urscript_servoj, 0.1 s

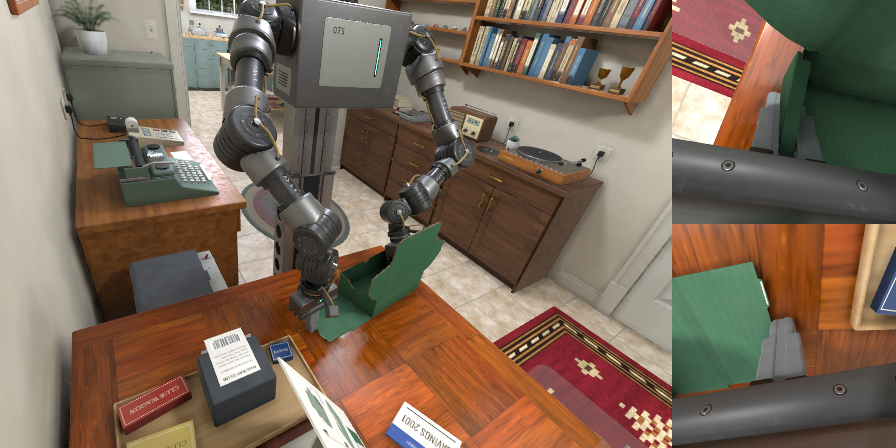R joints 61 24 -107 59 -52 -7 113, 528 -269 14, 0 3 -100, 23 -97 -3, 0. L joints 38 16 -91 84 -19 -74 120, 477 92 23, 54 13 -83, 23 -97 0, 9. Torso joints 897. Base. Camera 1027 -567 668, -72 47 -52, 48 87 13
servoj([1.0717, 0.4143, -1.8602, 1.0269, -0.9070, -0.1277, 1.9698]) # right
rq_move(255) # right
servoj([0.6659, 0.2816, -1.5851, 1.4580, -0.3381, -1.2892, 2.0958]) # left
rq_move(234) # left
set_torso([0.897])
set_base([0.000, 0.000, 0.0000])

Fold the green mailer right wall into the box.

servoj([1.0829, 0.4668, -1.8363, 1.0424, -0.8808, 0.0034, 1.9260]) # right
servoj([0.6878, 0.2733, -1.6518, 1.4476, -0.2901, -1.2901, 2.1099]) # left
rq_move(240) # left
set_base([0.000, 0.000, 0.0004])
